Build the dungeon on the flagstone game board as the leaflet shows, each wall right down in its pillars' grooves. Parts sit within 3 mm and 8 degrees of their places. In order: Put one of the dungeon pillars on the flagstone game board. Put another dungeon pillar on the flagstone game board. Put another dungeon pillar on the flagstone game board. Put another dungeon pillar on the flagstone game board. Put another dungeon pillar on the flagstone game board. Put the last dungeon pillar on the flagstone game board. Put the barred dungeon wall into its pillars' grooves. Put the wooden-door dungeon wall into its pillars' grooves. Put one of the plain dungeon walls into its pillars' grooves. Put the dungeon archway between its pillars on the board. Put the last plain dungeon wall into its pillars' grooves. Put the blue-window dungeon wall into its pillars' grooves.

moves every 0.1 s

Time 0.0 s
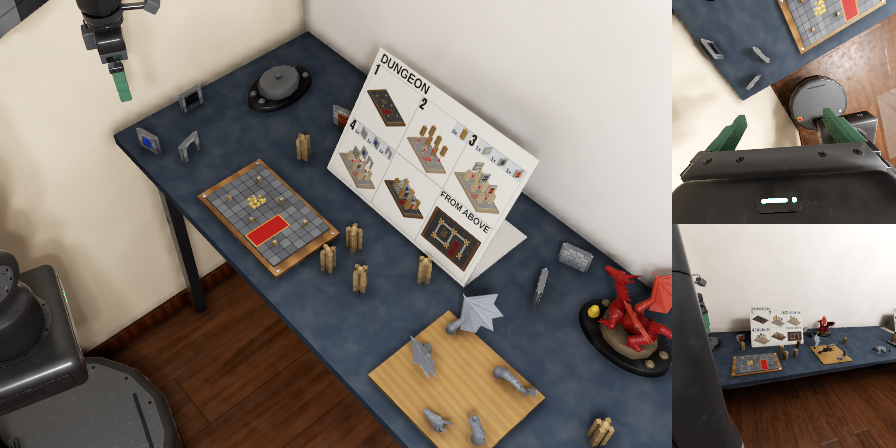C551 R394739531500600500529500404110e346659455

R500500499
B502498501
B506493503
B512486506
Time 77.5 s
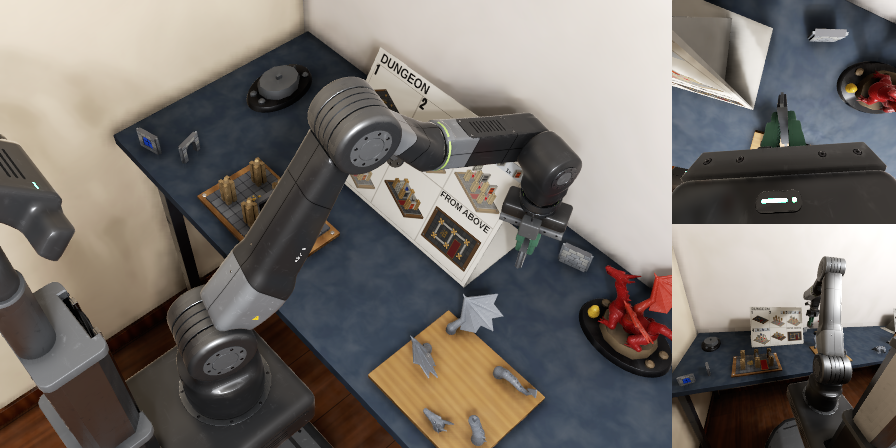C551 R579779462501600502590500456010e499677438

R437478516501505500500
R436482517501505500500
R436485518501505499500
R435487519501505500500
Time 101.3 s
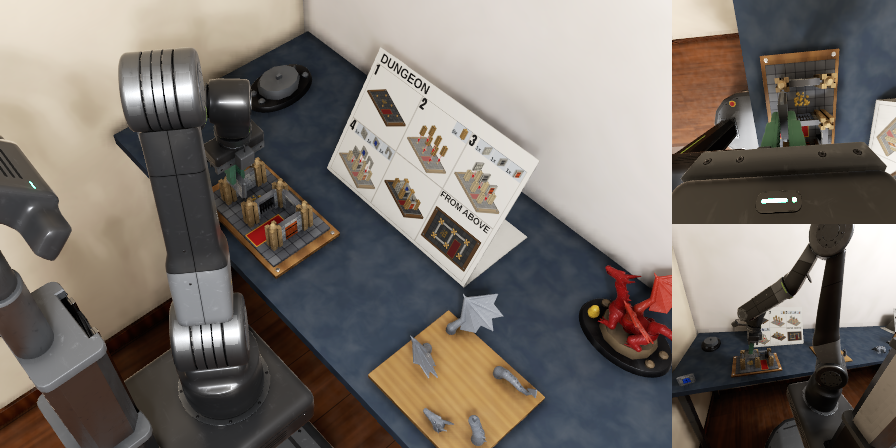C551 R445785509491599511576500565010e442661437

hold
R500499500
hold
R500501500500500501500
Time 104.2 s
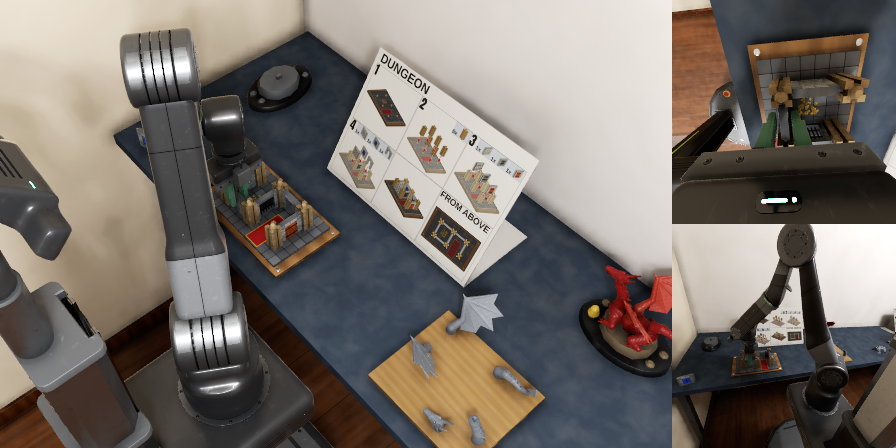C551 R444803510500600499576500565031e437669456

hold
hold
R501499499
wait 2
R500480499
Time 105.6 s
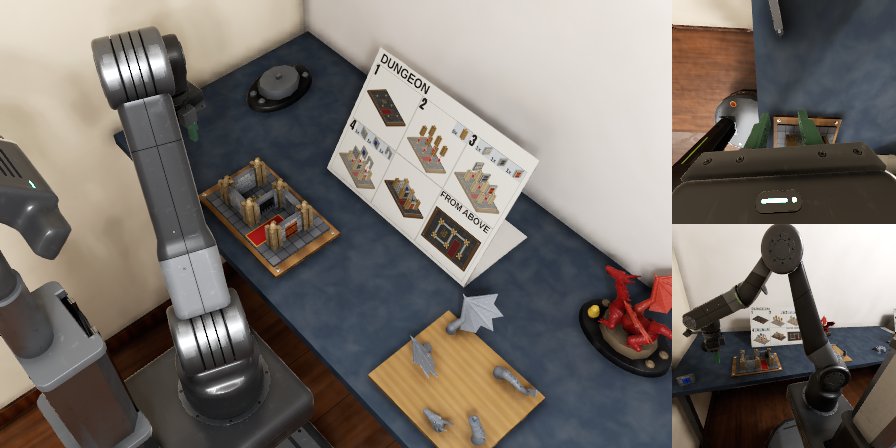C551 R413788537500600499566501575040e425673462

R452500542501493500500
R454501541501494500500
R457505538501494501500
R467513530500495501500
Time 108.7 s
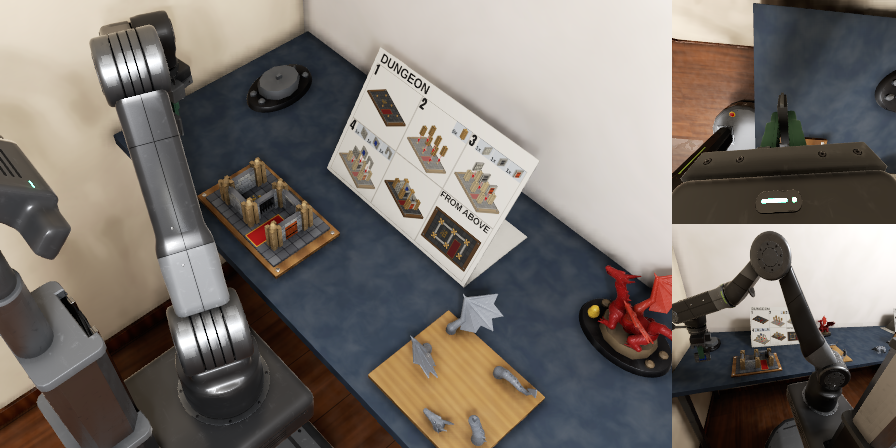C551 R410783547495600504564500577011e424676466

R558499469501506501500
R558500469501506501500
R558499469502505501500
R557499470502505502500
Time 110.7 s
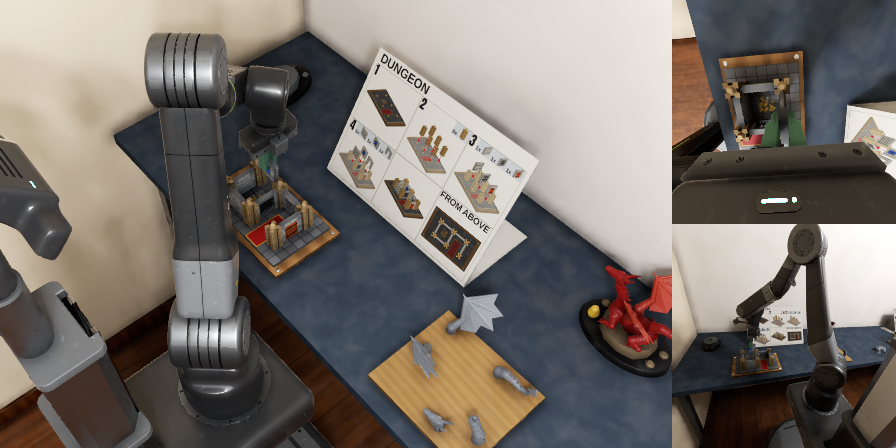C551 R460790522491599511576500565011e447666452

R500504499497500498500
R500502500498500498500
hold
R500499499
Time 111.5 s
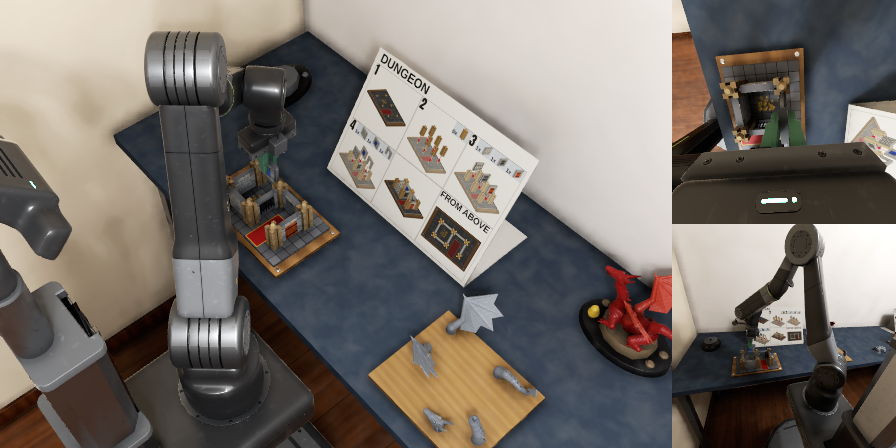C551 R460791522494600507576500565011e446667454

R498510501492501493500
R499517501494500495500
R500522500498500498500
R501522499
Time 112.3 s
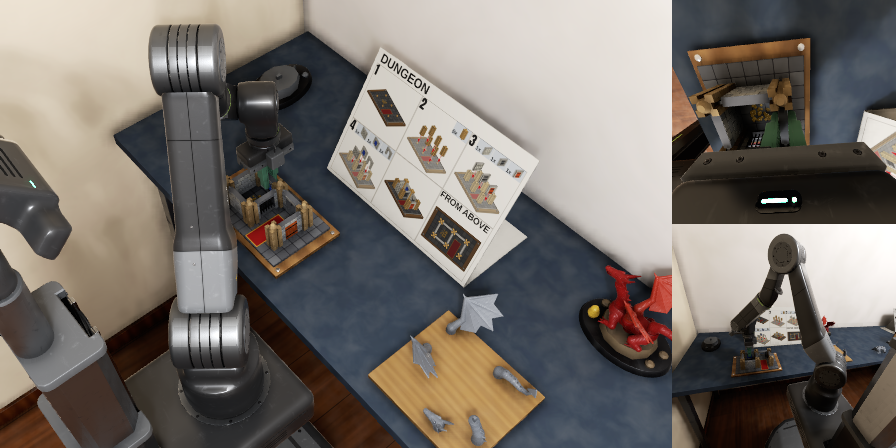C551 R459805523500600500576500565011e444674466

R500501499
hold
hold
R500501499500500500529
R500500499
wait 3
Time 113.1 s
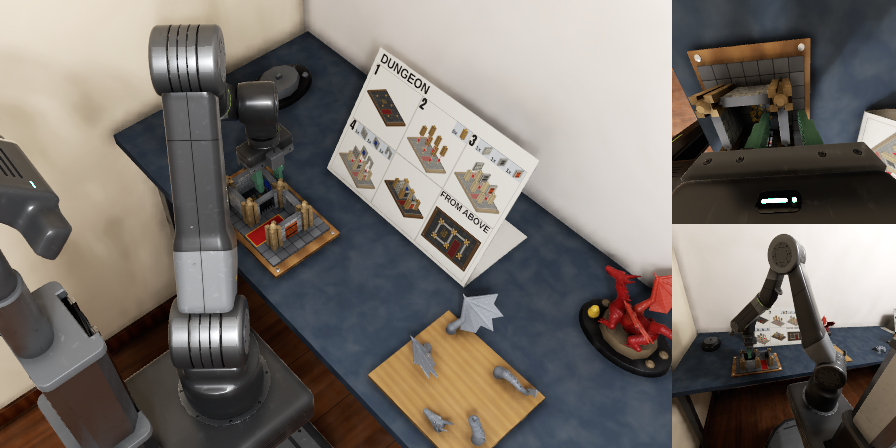C551 R459805523500600500576500565040e444674467

hold
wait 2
R500482499500500501510
R500464498
R499454497
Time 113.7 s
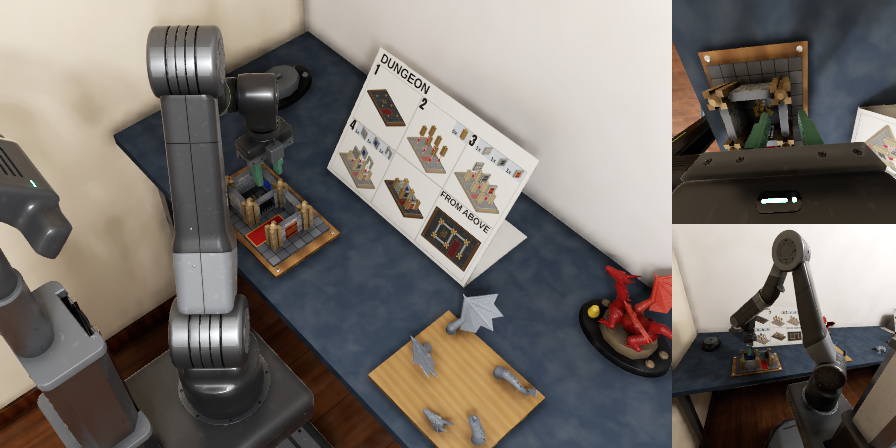C551 R459798523500600500576500565040e444671461

R496453496
R490455491
R485460487
R485468486
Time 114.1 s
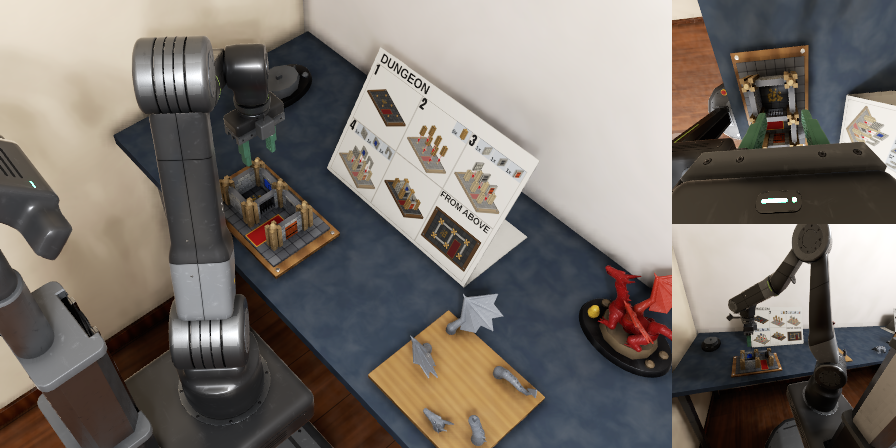C551 R455779519500600500576500565050e443664446

R487477487
R492488492
hold
hold
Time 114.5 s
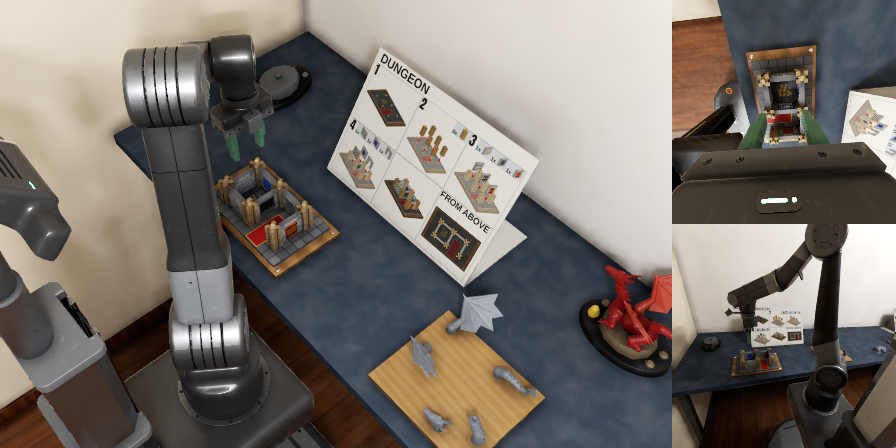C551 R452772516500600500576500565050e442662440

hold
hold
hold
hold
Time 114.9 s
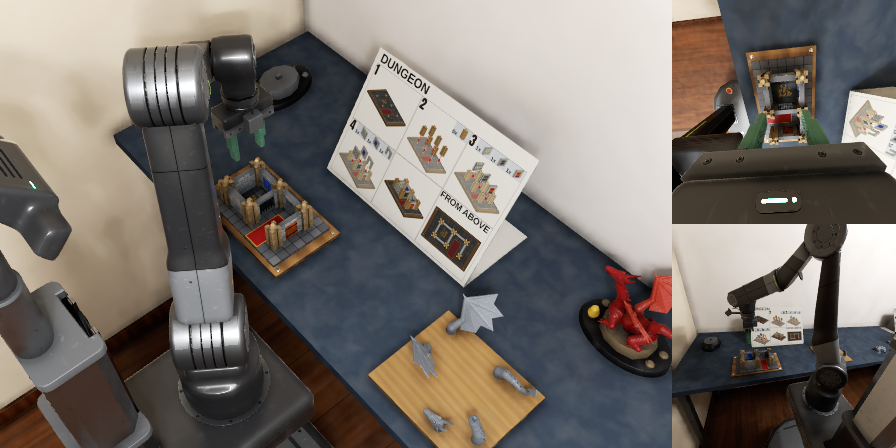C551 R452773516500600500576500565050e442662440

hold
hold
hold
hold
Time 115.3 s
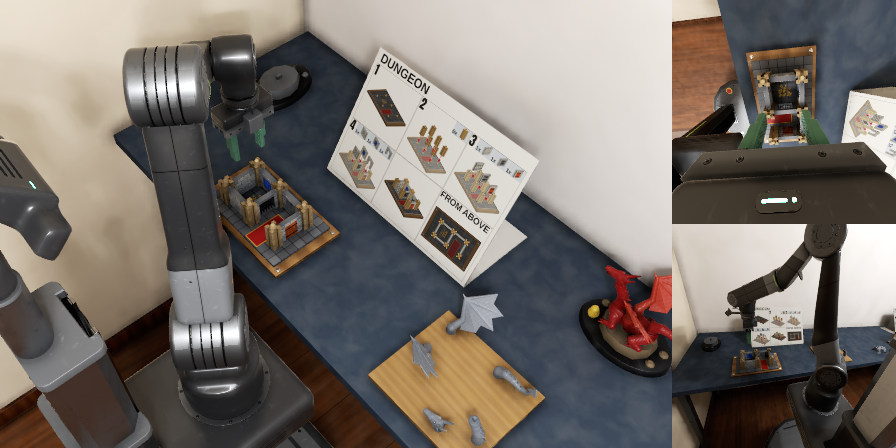C551 R452773516500600500576500565050e442662440

done
